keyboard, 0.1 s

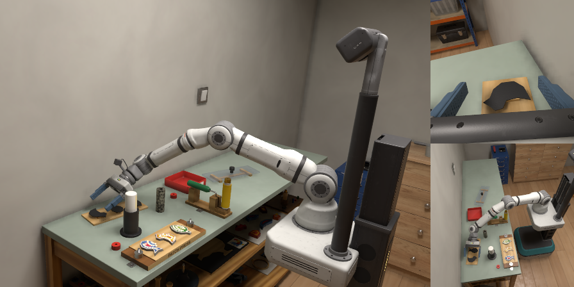R -392 696 1376, -63 52 -58, -68 0 73, 110. Base. Camera 1564, 2 29 96, 100 -8 0

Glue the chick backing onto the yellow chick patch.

> f7 w2
